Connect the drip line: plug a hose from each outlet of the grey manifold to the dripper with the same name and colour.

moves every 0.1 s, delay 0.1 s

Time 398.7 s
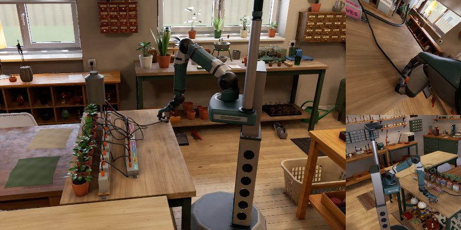C523 R480725759492600498424496565006t517530606i518560608m506544574e518587738

Ri500495500
Rt500504500i500495500
Ri500495500
Rt500498500i501495499
Rt501503498i501496497
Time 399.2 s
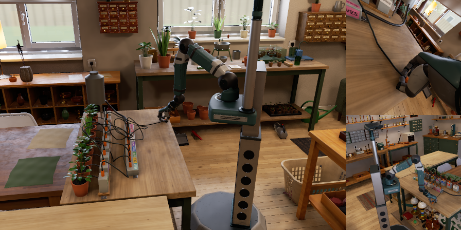C523 R480725759492600498424496565000t517535607i519554609m506544574e518587738

Rt501511494i502490493m500500497
Rt502517491i503486490
Rt502517490i503485489m500500497
Rm500500497
Rt502516491m500500497
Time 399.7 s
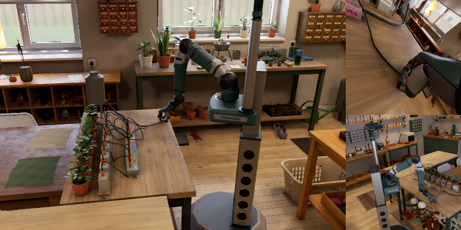C523 R480725759492600498424496565000t518536605i520551607m506544571e518587738

Rt502515492i503486491m500500497
R500498500t501510495i502490494m500500497
R500491500500502502500t501507497i501493496m500500497
R499482500499504504500m500500497
R497471500498506507500m500500497
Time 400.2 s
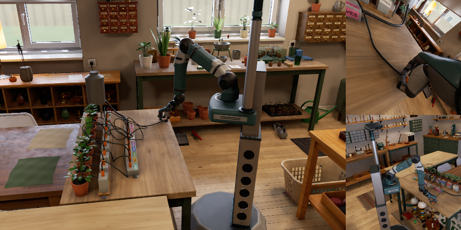C523 R480724759491600498424495565000t517536606i519551608m506544567e519586737

R496461499498508509500
R495449499497510512500
R494442499496511514500m500501498
R487440499495511516500t501509496i502491495
R478442498495509517500t501511495i502490494m500501499
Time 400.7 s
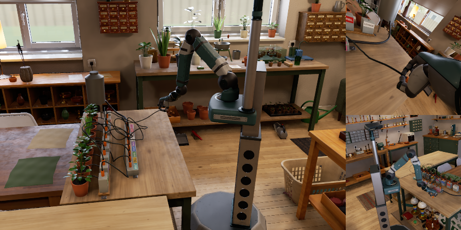C523 R477701759473596496437486577000t517536606i519552608m506544563e529570730

R466450496494507517500t502512494i503488493
R455458495493505517500t502514492i503487491
R448465495492504517500t502516491i503485490
R445468494492503517500t503517490i504484488
R445470494492502517500
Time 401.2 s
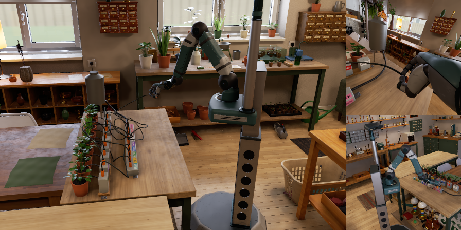C523 R454674757442581489454479586000t517536606i519551608m506545562e534561719

R444472494491502517500
R442478494489502518500
R439485494488502519500
R438494494487502520500
R437500494486501520500
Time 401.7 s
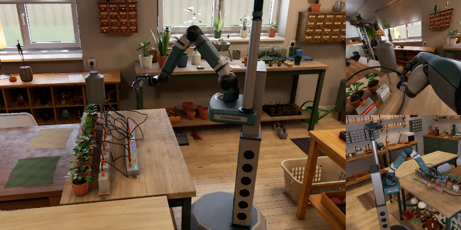C523 R426661753421558479463482591000t517536606i519551608m506545562e526567718

R436504494485501520500
R436507494484500520500
R442515495485500519500
R449524496487499517500
R464535499490499512500
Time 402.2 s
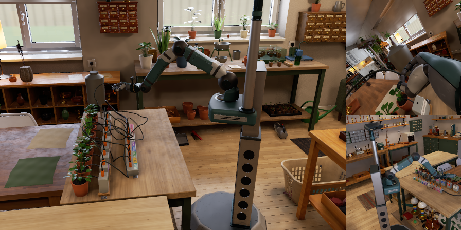C523 R392662749407521469468496595000t517536606i519551608m506545562e506590719

R479542500493500508500
R491542501496500505500
R497539502
R500533502499500501500t502516491i503486490
R501527501499500501500t501512494i502489493
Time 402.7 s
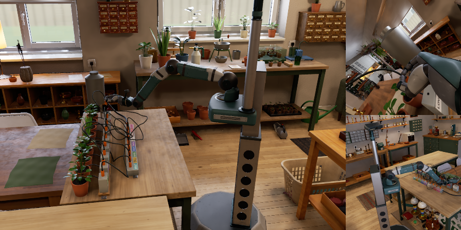C523 R381681748406504466467503594000t517536606i519551608m506545562e497617720

R500520501t501508496i502492495m500500499
R500514501
R500507501m500501500
Rm500500501
hold
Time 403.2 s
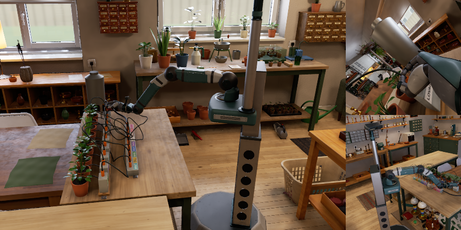C523 R380690748406503467467503594000t517536606i519551608m506545562e496626720

hold
hold
hold
R501500499
hold
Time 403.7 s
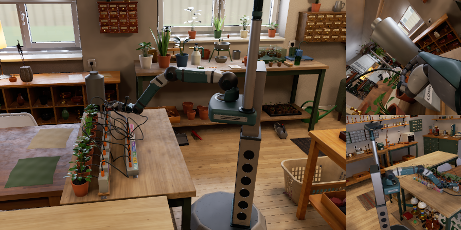C523 R380690748406503467467503594000t517536606i519551608m506545563e496626720

hold
hold
R500500501502500500500
R500500502504500499500
R500501503505500499500
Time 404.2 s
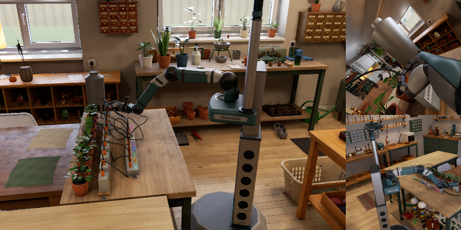C523 R381691748406503467467502594000t517536606i519551608m506545563e496626720

R500501503504500499500
R501502501503500500500
R501502500501500500500
R500503500
R500503500
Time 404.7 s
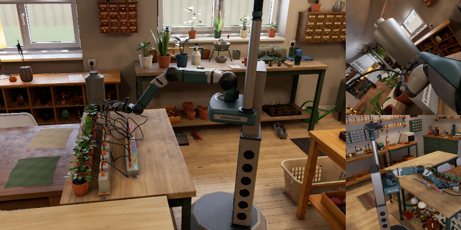C523 R381691749406506467467497594000t517536606i519551608m506545563e497627721

R500505500
R500505500
Rt501509496
Rt501511495i502490494
Rt502513493i503488492
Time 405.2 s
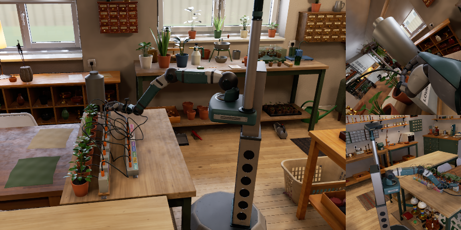C523 R381693749406506467467497594000t517536606i519551608m506545563e497629721

Rt502514492i503487491
R501503500t502516491i503485490
R504503501t502515492i503486491
R507503501500500499500t502514492i503487491
R506506501t502513493i503488492
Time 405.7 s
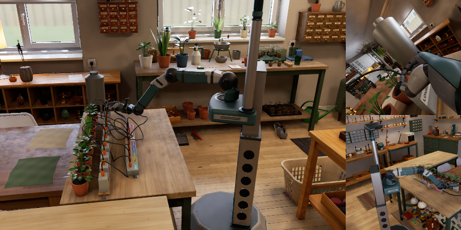C523 R381693749406506467467497594000t517536606i519551608m506545563e497628721

R503509500
R502512499i503488492
R501515499t502512494
R501515500i502489493
R501516500
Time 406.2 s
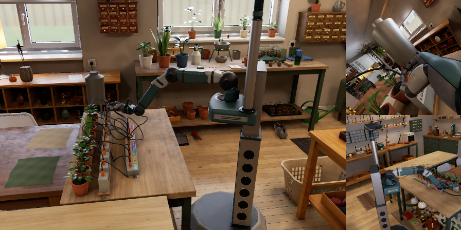C523 R383694749406506468467496594000t518536606i519551608m506545563e497629721

R501514500
hold
hold
R501513501
R500514501
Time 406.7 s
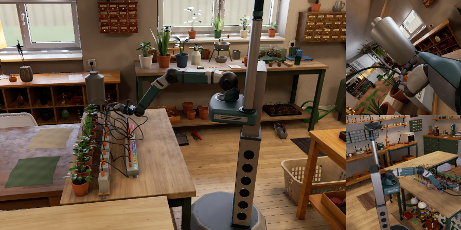C523 R383695749406506468467496594000t521536606i520552608m506545563e497630721

R502515501499500499500
R503516501
hold
hold
hold
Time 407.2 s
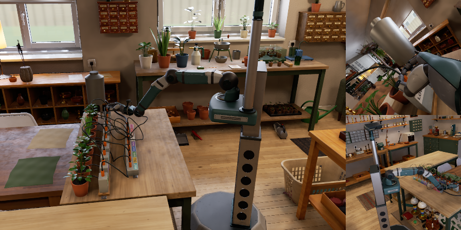C523 R382695750405506468468496595000t522536606i520552609m506545563e497631721

R503516499
R504517500
R503518499
R501519499
hold
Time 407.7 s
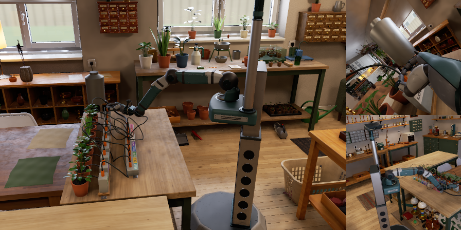C523 R383696750405506468468496595000t521536606i520552608m506545563e497632721

hold
hold
R500505500t497509496i501491494m500500501
R500496500t498496505i499506503m500499505
R504493502500500499500t494482508i496525507m500501507
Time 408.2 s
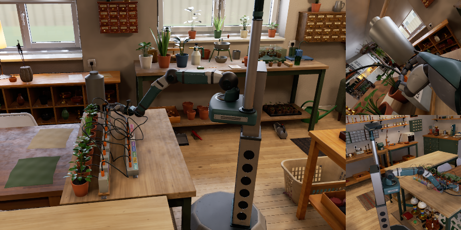C523 R383696750406507468468497595000t521536607i519552609m506545563e497631721

R510492504500501500500t495477508i496532507m500499509
R516491505t494479504m500499507
R519487506500502501500t497488502
R513478504t499495500
R505467501t500498500
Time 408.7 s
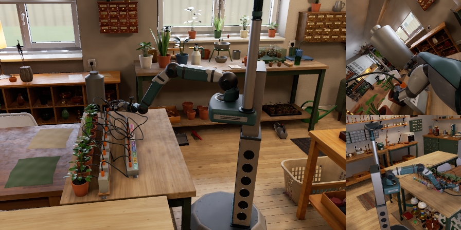C523 R390689752405507470470497595039t514510616i515584616m506543574e498618723

R500455499t501499500
R502447498500500499500
R513445495499500497500t501500500
R526448491498500494500
R541461487497500491500
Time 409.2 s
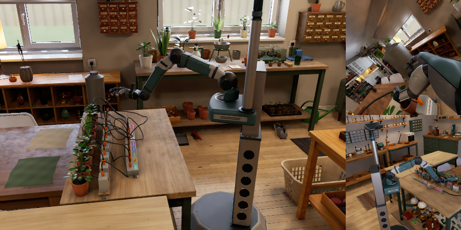C523 R394665751405509470470499595040t515509615i515585616m506543574e503599721

R553475482496500489500
R558486480495500488500
R558490480495500487500
R552492482496500488500
R544494484496500490500
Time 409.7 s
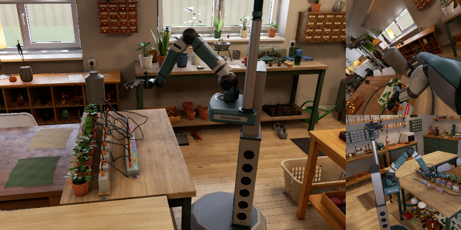C523 R425654742409528470472513595039t515509615i515585616m506543574e526565714

R533496487497500492500
R523497491498500494500
R513499495
hold
hold
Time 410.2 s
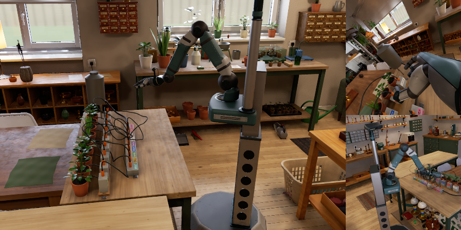C523 R436653739411534469474518595039t515509615i515585616m506543574e535558711

hold
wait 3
R499501499
hold
R500500500
hold
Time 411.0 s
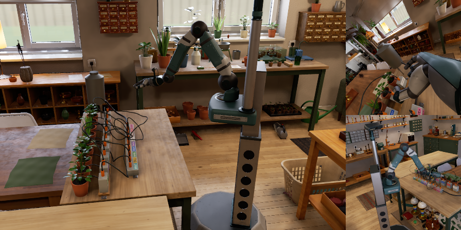C523 R435653738411534469474518595039t515509615i515585616m506543574e534558711

hold
hold
hold
hold
hold
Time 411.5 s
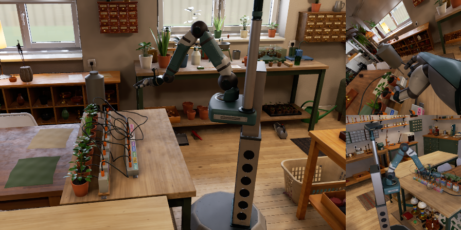C523 R436653738411534469474518595039t515509615i515585616m506543574e534558711

hold
hold
hold
hold
hold
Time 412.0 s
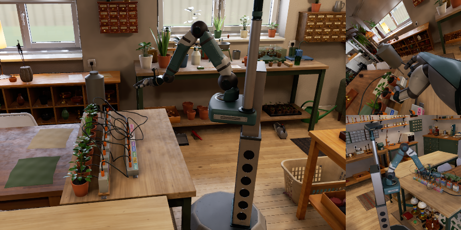C523 R436653738411534469474518595039t515509615i515585616m506543574e534558711

done
